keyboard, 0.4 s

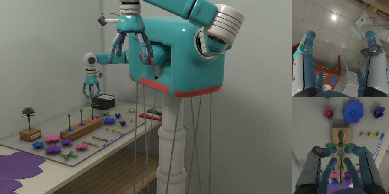R -311 591 2000, -1 100 1, 25 1 -97, 26, tips 0 -20 123, 20 0 123, 0 19 123, -19 0 123. L -44 197 1083, 0 100 0, -57 0 82, 126, tips 0 73 123, 73 0 123, 0 -73 123, -73 0 123. Base. Camera 1590, 0 29 96, 100 0 0

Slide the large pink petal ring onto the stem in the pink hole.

R> a37 r35 s45 e1
